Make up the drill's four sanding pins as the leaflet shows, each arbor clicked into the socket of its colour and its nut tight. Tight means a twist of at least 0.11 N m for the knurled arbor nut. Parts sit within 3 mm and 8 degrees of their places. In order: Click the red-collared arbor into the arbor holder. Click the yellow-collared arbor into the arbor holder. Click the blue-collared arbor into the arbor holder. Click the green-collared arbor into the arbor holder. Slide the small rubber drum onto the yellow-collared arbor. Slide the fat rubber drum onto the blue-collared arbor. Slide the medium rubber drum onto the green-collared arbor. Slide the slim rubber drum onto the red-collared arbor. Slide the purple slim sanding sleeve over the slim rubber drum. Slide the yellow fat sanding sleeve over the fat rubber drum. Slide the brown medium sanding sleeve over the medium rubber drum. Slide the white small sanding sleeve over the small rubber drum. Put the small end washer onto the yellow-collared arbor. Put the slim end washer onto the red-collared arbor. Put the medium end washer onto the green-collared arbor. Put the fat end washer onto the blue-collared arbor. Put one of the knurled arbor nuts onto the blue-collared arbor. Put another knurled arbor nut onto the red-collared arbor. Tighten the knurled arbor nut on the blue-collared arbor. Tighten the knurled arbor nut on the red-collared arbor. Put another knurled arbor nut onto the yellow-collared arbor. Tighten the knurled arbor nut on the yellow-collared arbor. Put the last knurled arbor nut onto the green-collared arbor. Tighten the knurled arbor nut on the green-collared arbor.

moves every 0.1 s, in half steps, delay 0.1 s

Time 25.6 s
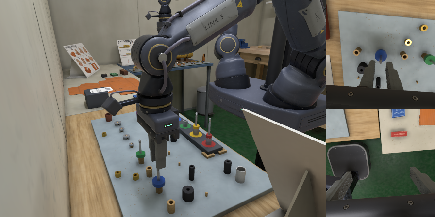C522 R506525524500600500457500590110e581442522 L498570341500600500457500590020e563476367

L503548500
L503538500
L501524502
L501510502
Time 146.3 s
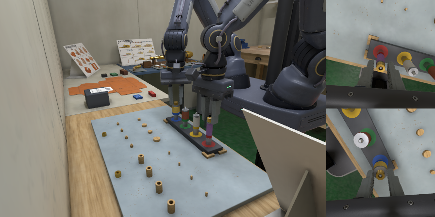C522 R513569432500600500401500483025e532454484 L536566385500600500434500575025e589449383

R501500502500396500500 L501500502500394500500
R501500502500396500500 L501500502500396500500
R501500502500394500500 L501498502500394500500
R503498500500392500500 L501498502501394502500
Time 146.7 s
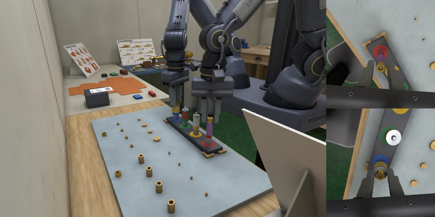C522 R513569432500600500442500419025e527457488 L536566385500600500400500506025e587448390

R503498500500394500500 L503498500501396502500
R501498502500394500500 L503500500500394500500
R501500502500394500500 L501500502500394500500
R503500500500394500500 L501498502500394500500e489502536
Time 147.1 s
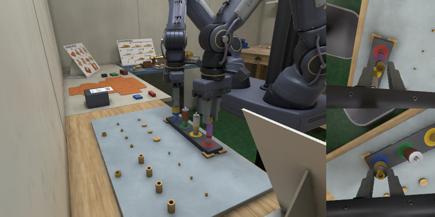C522 R513569432500600500516500401025e522460492 L536566385500600500425500434025e585447398

R503498500500418500500 L503498500500418500500
R503498500500460500500 L502498499500460500500
hold
hold
